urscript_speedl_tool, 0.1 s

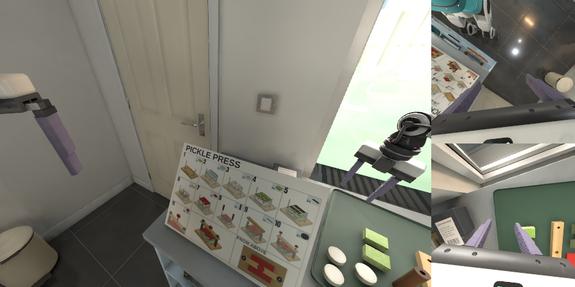R 488 401 367, -5 99 11, 57 12 -81, 66. L -343 188 213, 0 100 0, -97 0 -26, 128. Base. Camera 522, 0 51 86, 100 0 0

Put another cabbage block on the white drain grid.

speedl(in_tool([0.000, -0.006, 0.001, 0.00, 0.00, 0.00]), a=5) # right
rq_move(123) # right
speedl(in_tool([0.000, 0.000, 0.000, 0.00, 0.00, 0.00]), a=5) # left
rq_move(0) # left
set_base([0.000, 0.000, -0.29])
